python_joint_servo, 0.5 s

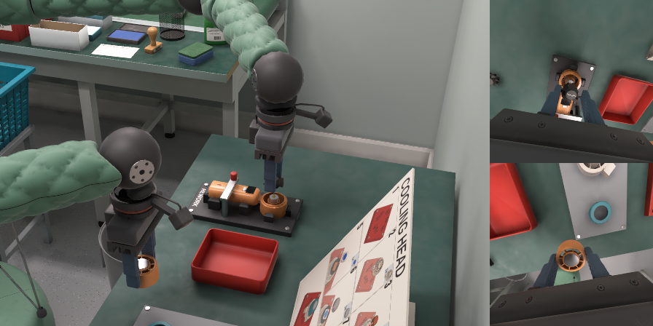R joints 98 47 -98 101 -85 87 -133, 800 -228 74, 0 0 -100, 12 -99 0, 50. L joints 94 26 -91 79 93 -91 60, 912 66 90, 0 0 -100, 12 -99 0, 38. Torso joints 506. Camera 1252 -900 801, -32 77 -55, 92 39 1
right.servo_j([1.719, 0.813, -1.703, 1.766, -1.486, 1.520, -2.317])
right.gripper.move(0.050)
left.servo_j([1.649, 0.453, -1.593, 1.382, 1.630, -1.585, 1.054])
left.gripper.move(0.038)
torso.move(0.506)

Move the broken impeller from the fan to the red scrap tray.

right.servo_j([1.721, 0.811, -1.702, 1.763, -1.484, 1.523, -2.318])
right.gripper.move(0.040)
left.servo_j([1.670, 0.310, -1.594, 1.304, 1.652, -1.594, 1.119])
left.gripper.move(0.028)
torso.move(0.503)
